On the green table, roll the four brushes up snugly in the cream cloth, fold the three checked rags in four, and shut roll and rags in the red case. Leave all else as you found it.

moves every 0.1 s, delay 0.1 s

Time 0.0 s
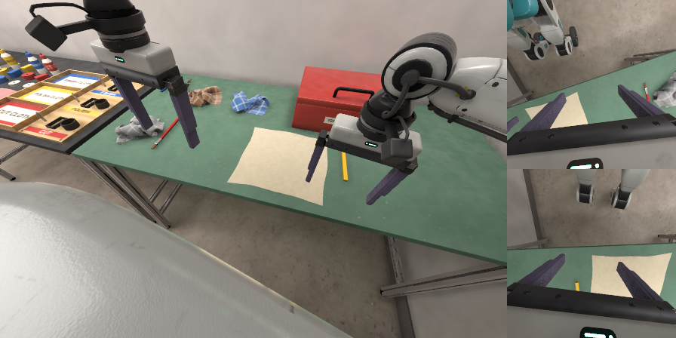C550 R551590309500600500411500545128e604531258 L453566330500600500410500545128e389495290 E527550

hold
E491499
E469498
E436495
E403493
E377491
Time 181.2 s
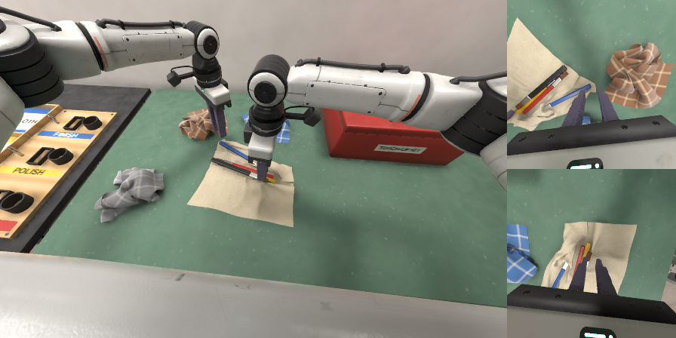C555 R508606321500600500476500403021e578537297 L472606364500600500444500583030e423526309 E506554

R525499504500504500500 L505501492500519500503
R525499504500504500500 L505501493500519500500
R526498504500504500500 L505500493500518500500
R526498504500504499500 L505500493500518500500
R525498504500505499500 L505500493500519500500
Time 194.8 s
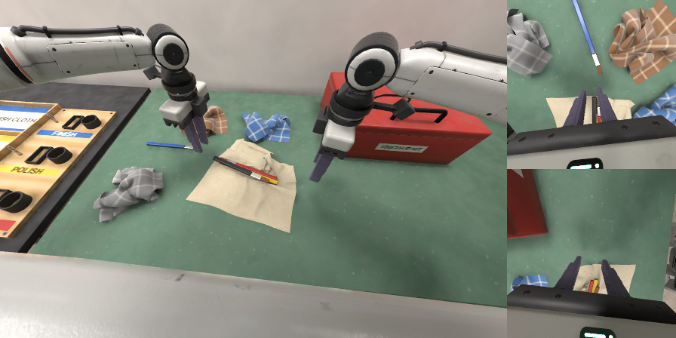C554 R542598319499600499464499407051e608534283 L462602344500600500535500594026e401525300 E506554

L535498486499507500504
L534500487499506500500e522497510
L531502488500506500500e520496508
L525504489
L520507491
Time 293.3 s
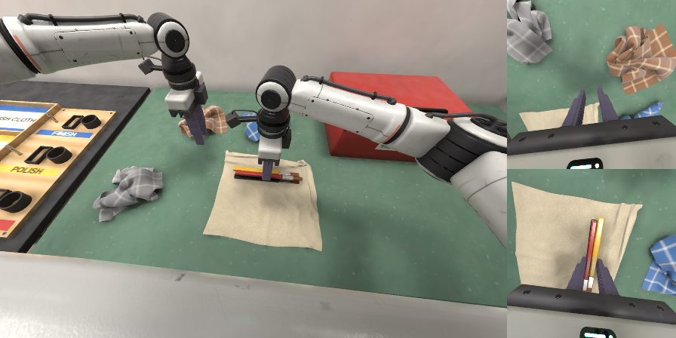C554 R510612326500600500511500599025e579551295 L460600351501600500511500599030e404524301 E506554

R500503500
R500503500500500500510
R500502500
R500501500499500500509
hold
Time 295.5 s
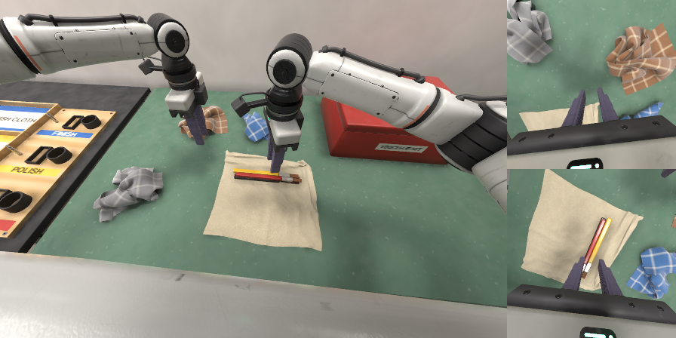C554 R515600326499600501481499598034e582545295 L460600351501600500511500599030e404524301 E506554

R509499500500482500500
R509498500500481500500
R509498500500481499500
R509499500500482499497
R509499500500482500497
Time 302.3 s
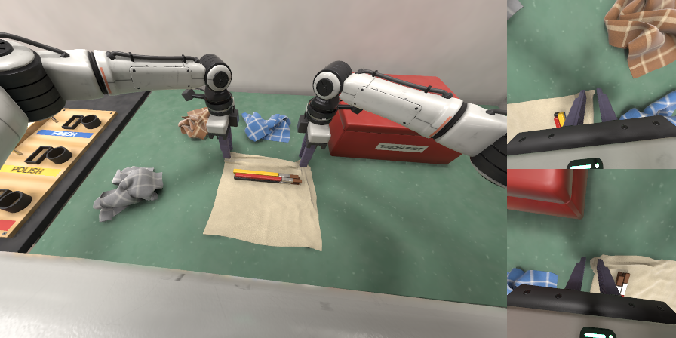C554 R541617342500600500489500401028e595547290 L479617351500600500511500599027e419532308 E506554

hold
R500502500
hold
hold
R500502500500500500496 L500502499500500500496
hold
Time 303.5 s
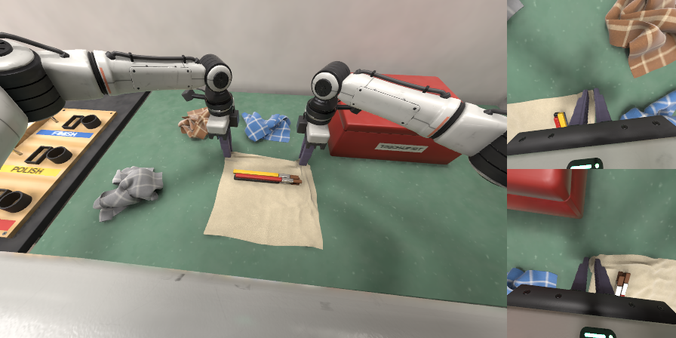C554 R541617342501600499489500401015e595547290 L479617350500600500511500599014e419532308 E506554

L499502499
hold
R500501500500500500497 L500502500500500500497
L500502500
R501502500500500500504 L500502499499500500503
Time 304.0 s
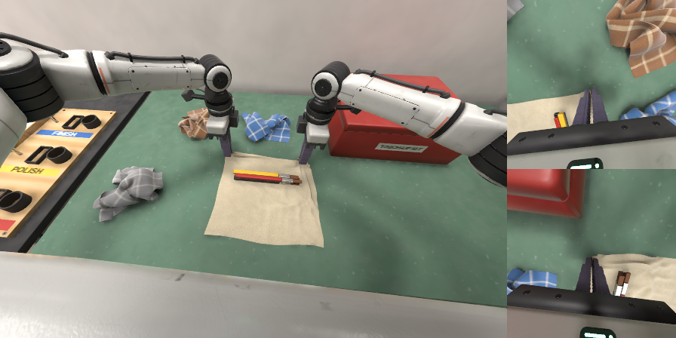C554 R541617342501600499488499401005e595547290 L479617350500600500511500599006e419532308 E506554

L500503499
R500502500500500500497 L500503499500500500497
L500503499500500500497
R500502500500500500497
R501502500500500500505
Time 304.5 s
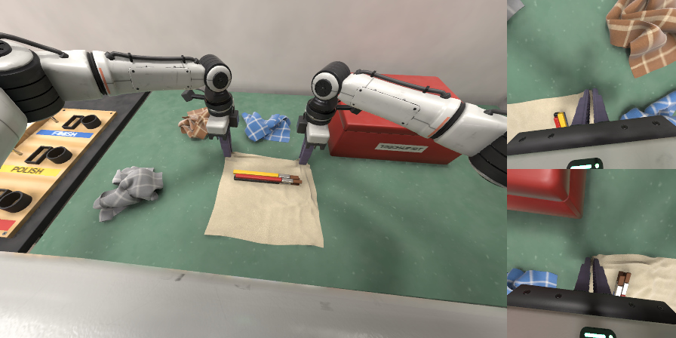C554 R541617342501600500488500401003e595547290 L479617350500600500511500599008e419532308 E506554

R501502500 L499503499500500500505
hold
R500502500500500500495 L500503499500500500495
L500504499
hold
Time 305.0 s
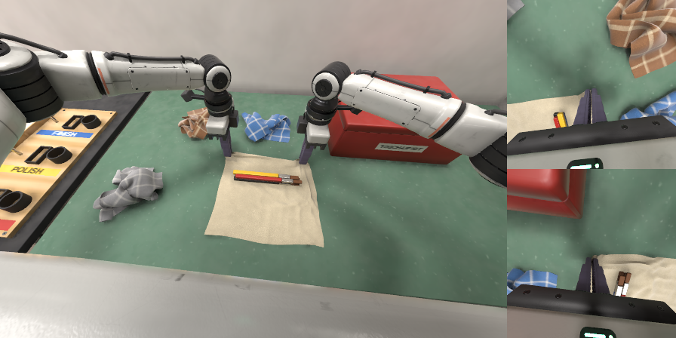C554 R541617342501600500488500401005e595547290 L479617350500600501511499599004e419532308 E506554

hold
L500503499
hold
hold
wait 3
R503497499501500500500 L499499498
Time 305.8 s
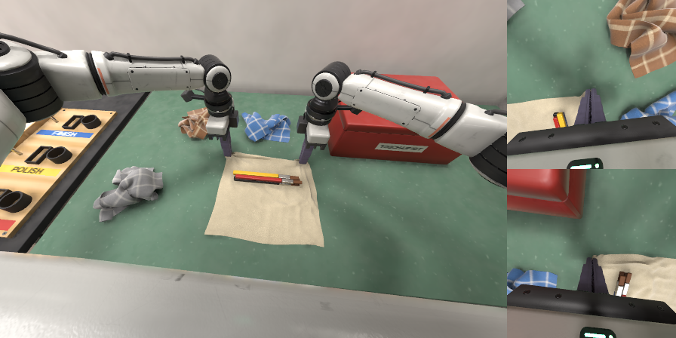C554 R541617342501600500488500401002e595547290 L479617350500600501511499599002e418532308 E506554

R507493498502499500500 L499495496501500500500
R508489498502499501500 L500490496502500500500
R507488497502500500500 L500488496503500500500
R503486495504500500500 L500487494504501500500
R500484492506500499500 L499485492505500499500
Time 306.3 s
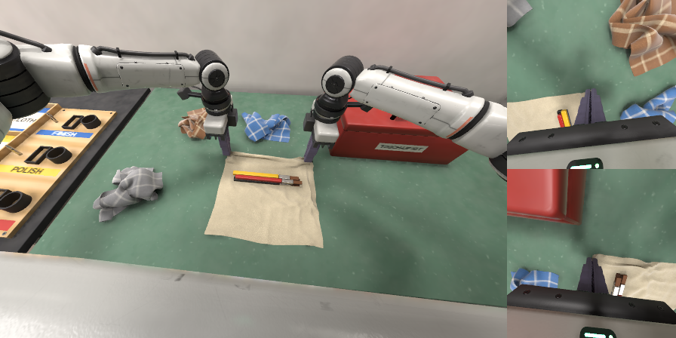C554 R544612340500600504489504401002e599546288 L478613348500600504511496599002e416530307 E506554

R499483490507500499500 L499483491506500499500
R499484490507500499500 L499483490507500499500
R499486488507500499500 L499486488508500499500
R498488486508500499500 L498489486508500499500e488489493
R498489485509500499500 L498490485508500500500e489488493
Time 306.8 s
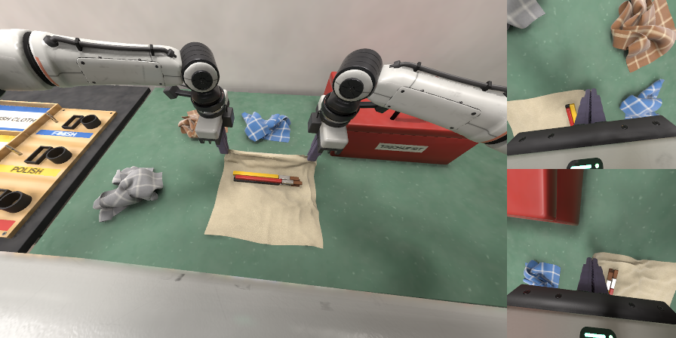C554 R544604334502598518489518402002e606542284 L478604342502598518511482598002e408524303 E506554

R499490485509500499500 L498490485509500499500
R498494485509500499500 L498493485509500499500
R498497485509500499500 L498496484509500499500
R498498484509500499500 L498498484509500499500
R498498485509500499500 L498499486509500499500
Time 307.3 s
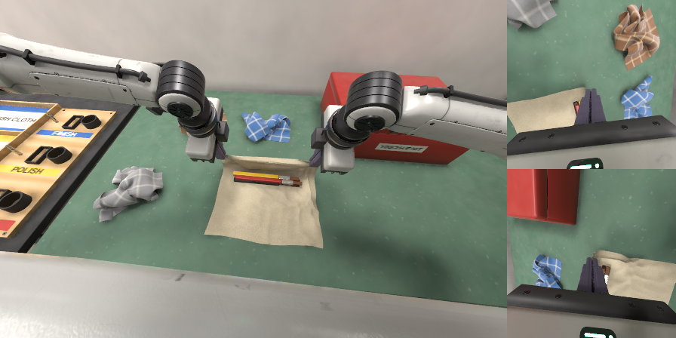C554 R543600326503593536490536407002e611542279 L477600333504594535511465593002e402520299 E506554

R499499491506500499500 L498499491506500500500
hold
hold
hold
hold
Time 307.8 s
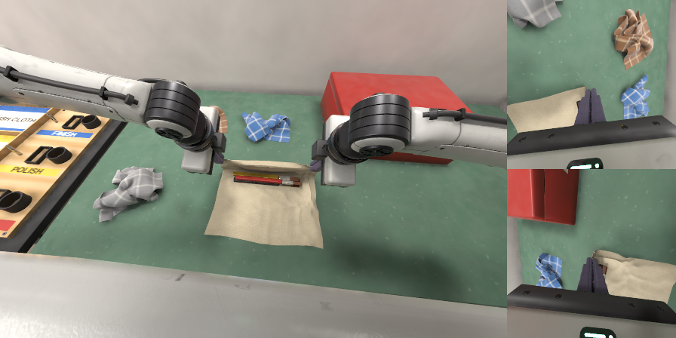C554 R542600323504591542490542410002e613542278 L476600330504591541511458590002e400520298 E506554

R499501493504500499500 L500501494504500499500
R499502487508500499500e501502498 L499502488508500499500
R499502485509501499500e501502499 L498501484510500499500
R499502485508501498500 L498502485509500499500
R498506486508500498500 L499506487508500499500
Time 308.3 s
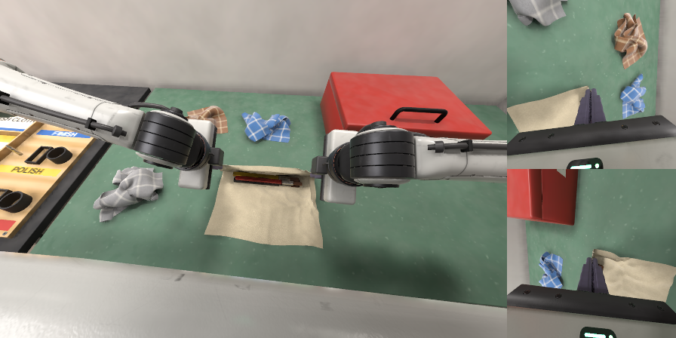C554 R542600318506585552490552415002e613543278 L476600325506585552510448585002e400521299 E506554

R499510487508500499500 L498510487508500499500
R499511488508500499500 L499510488508500499500
R498508492505500499500 L500507493
R499504497502500500500
L500501500
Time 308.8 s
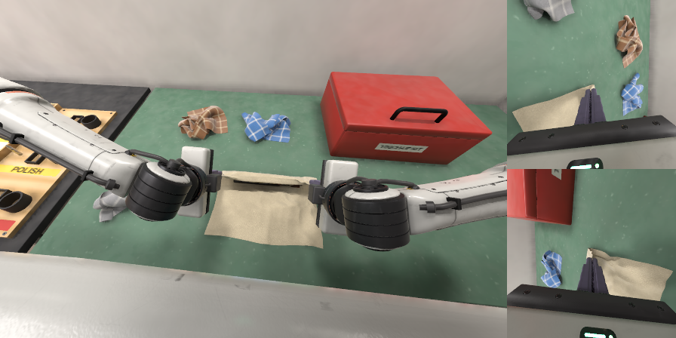C554 R541604312507578562491562422002e611549279 L476604320507579561509438578002e403527301 E506554

L500500500501500500500
hold
hold
R499504498496500500500 L499504498496500501500
R499508496492500501500 L499509495491500501500e498494498
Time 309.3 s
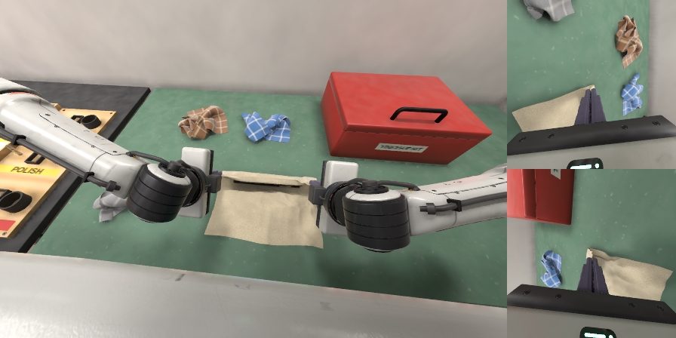C554 R541605312507579561491562422002e611549278 L475605319507579561509438578002e403528301 E506554

R500509496491500501500 L499510495490500501500e498494498
R500508496491500501500 L499509495491500501500e496497498
R500508497493500501500 L499509496493500501500e497501499
R500507499496500501500 L499508498496500500500
R500508500498500500500 L500507499498500500500
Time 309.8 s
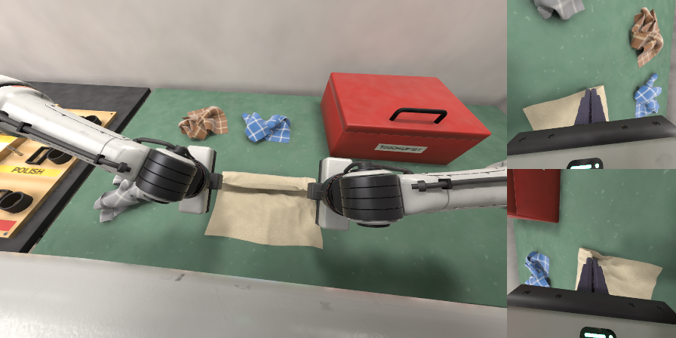C554 R541610310506587549490549414002e612549278 L475610317505587548510451587002e402527301 E506554

R500508500498500500500 L500507500498500500500
R500507500 L500507500
R500506501 L500506501
R500505502 L500505502
R500505501 L500505502
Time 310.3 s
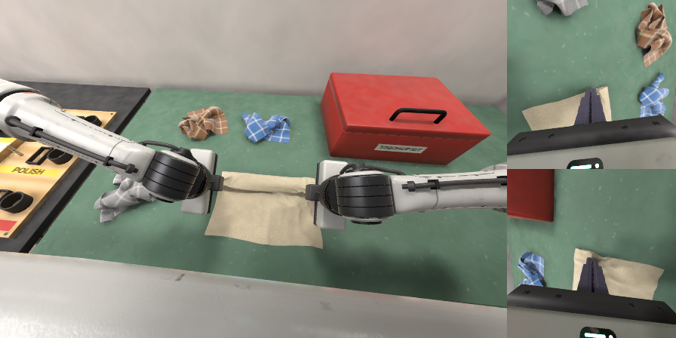C554 R541614310506588547490547413002e612551277 L475614317505588546510453588002e402529301 E506554

hold
R500501500 L500501500
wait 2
R501500500500500500510 L500500500500500500510
R501499500500500500508 L500500500500500500508
R500499500
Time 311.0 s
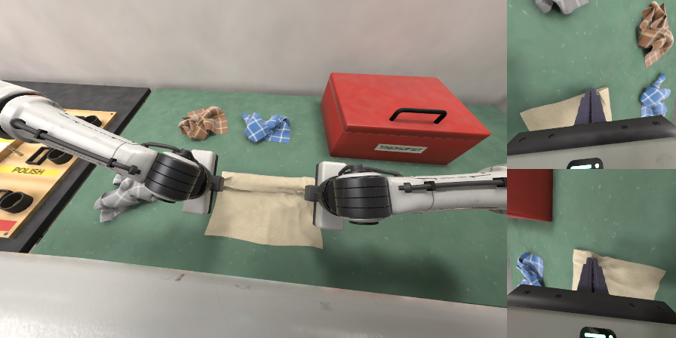C554 R541615310506588547490547413002e612551277 L475615318505588546510453588002e402530301 E506554

R500499501500500500513 L500499500500500500513
hold
R500500500499500500511 L500499500500500501510
hold
R500498500500500500512 L500499500
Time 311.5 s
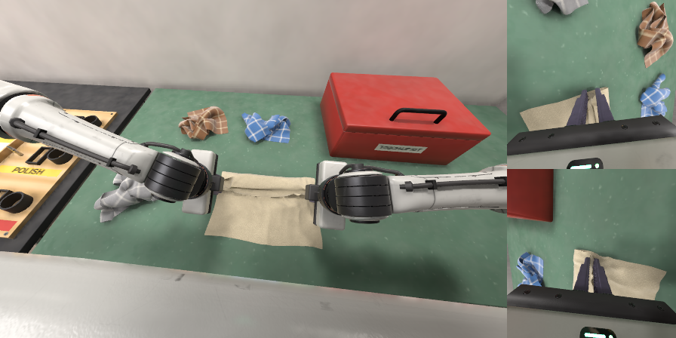C554 R541615310506588547490547412010e612551277 L475615318505588546510453588019e402529301 E506554

R500494498499500500500 L499495499499500500500
R501490497498500501500 L498490497497500500503
R502488497497500501500 L498488496497500500500
R502489496497500500503 L498488496497500500500
R501489496497500500500 L498488497497500500500
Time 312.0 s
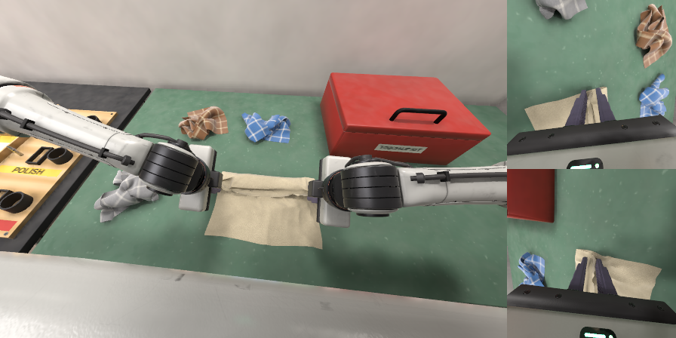C554 R541611309505590544490544411022e613549276 L474611317505590544510456589022e401527300 E506554

R501489497497500500500 L499489498497500500500
R501493498 L499494499
R501498499499500500500 L499498500
R500500500
hold
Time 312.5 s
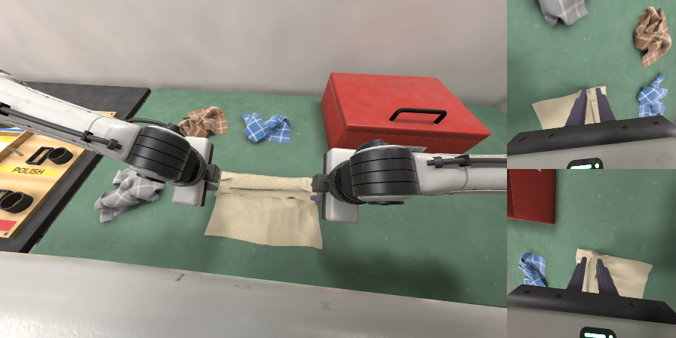C554 R542607308505591540490541409025e614546276 L473607316505591540510459591022e399524298 E506554

R498500501500500500506 L502500500499500500508
R493498504497499503500 L508499502496500499500
R487497508494499505512 L514497504494501497514
R484496509493499506500 L516496504493501496500
R482496508493498506507 L517495504492501495506
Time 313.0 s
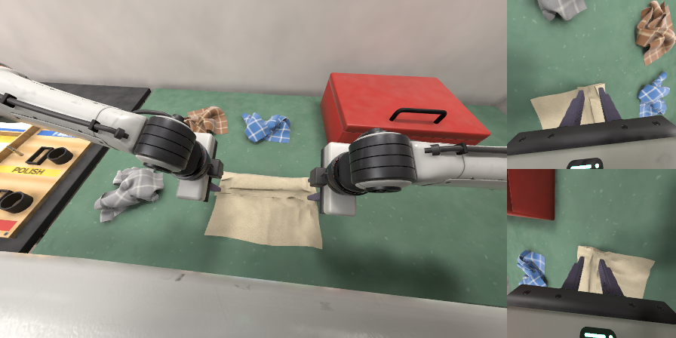C554 R539606310501593536489536407037e613546277 L477606316507593536510464593036e400523299 E506554

R483496508494498506500 L518495504492501495500
R483496508494499506506 L518496504492501495507
R483496508493499506500 L517496504492502495500
R483496508493499507506 L516496504492502496506e506499503
R483495508494499507500 L517495505492501496500e508499504
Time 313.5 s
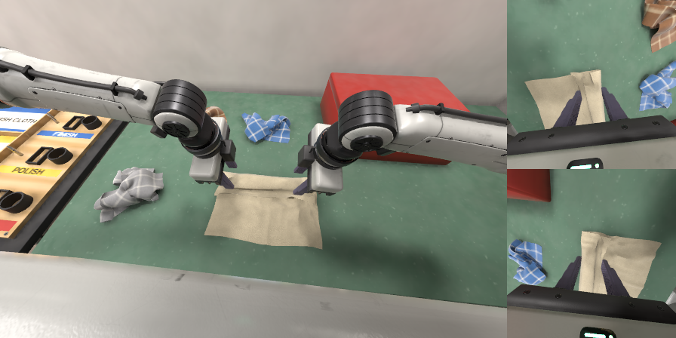C554 R530604314490597523488522403050e609545281 L486604319516597521510478597049e402524300 E506554

R484496508494499506507 L518495504492501495506e508502504
R484497508493498506500 L516497503492501495500
R485499507493498506500 L514499503493501496500
R488503505495499504500 L512503503494501498500
R491506504497500501500 L509507502496500499500
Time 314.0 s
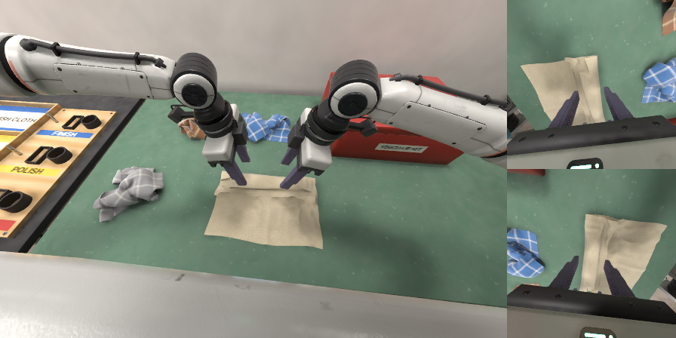C554 R521601318478597510489508401063e605546284 L495601321523597505511492599061e406524302 E506554

R493509503498501500500 L507509501497500500500
R494511503498500500500 L506510501498500500500
R495512503497500501500e494503503 L506511501498500500500
R495511502497500501500 L505511501497500500500
R497506501 L503507500
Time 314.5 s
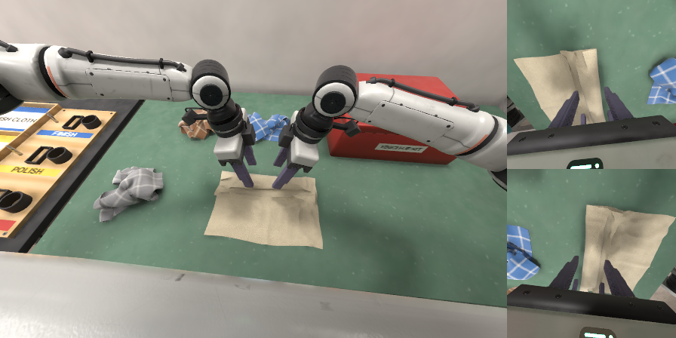C554 R517607320476597504489501401063e600549286 L499606322524597499511498599061e411528305 E506554

hold
hold
hold
R500500500
R500502500 L500502500
R500505500 L500505500
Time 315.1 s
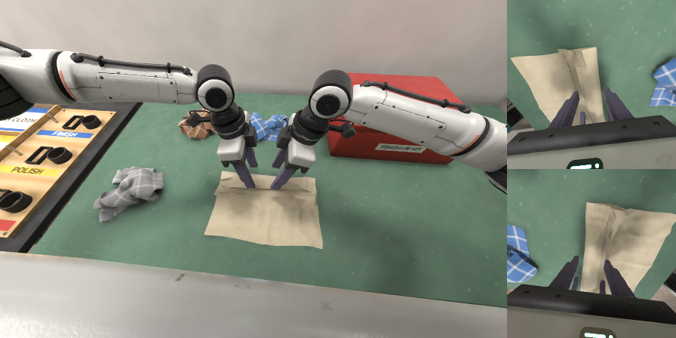C554 R516608320476597503489500401063e600549287 L500608322524597497511500599061e412529305 E506554

R500506500 L500506500
R500506500 L500506500
R499506500 L500506500
R499506500 L500506500
R500505500 L499506501
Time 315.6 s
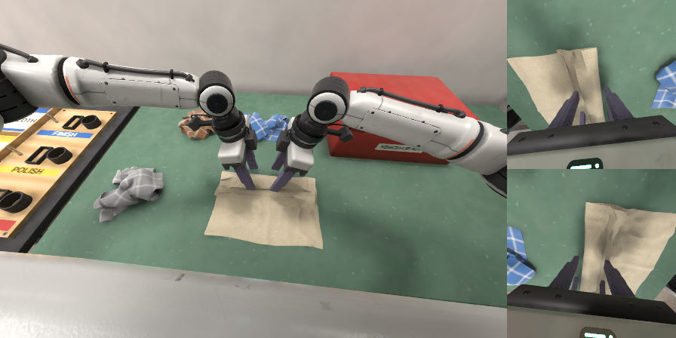C554 R516611320476597503489500401063e600551286 L500611322524597497511500599061e412531306 E506554

R500505500 L499506501
R500506500 L500506500
R500506499 L500505500
R500505499 L500505500
R500504500 L500504500
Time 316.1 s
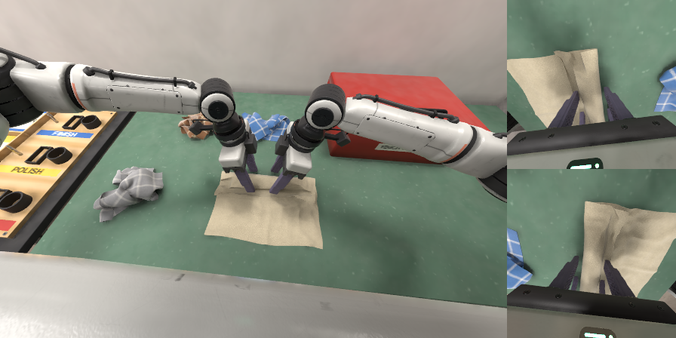C554 R516614320476597503489500401063e600552286 L500614322524597497511500599061e412533306 E506554

hold
hold
hold
R500500500500501500497 L500500500500500500497
R500500500499501500496 L500500500500500500496
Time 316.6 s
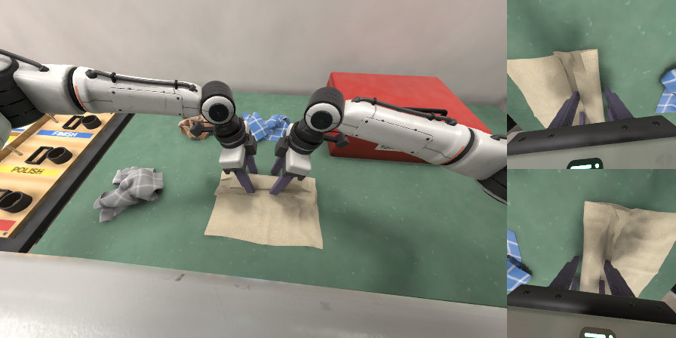C554 R516615320476597503489500401063e600553286 L500615322524597497511500599061e413533306 E506554

hold
R501501500
R501501500500500500497 L500501500
L500501500501500500497
R500500500500500500497
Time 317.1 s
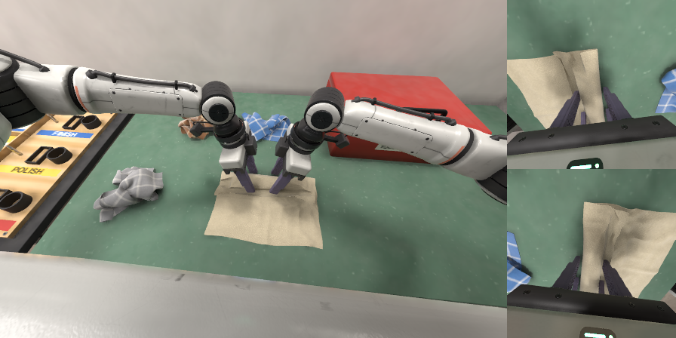C554 R516616320476597502488499401056e600553286 L500616322524597497511500599054e412533306 E506554

L500500500500500499497
R500500500500500500497
L500500500500500500497
R500500500500500500497
L500500500500500500497
